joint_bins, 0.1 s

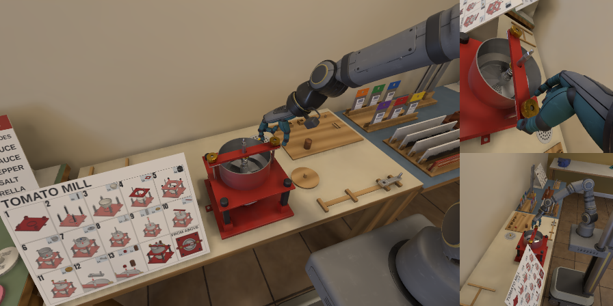R joints 44 16 57 118 20 24 -55, 464 133 1012, 0 0 -100, 70 72 0, 34, tips 13 7 105, 12 70 106, 5 37 63. Torso joints 590. Base. Camera 41 370 1409, 71 -18 -68, -30 -95 -6

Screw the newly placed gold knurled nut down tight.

129 143 131 116 119 147 107 93 128 129 128 128 128 128 128 128 128 128 128 128 128
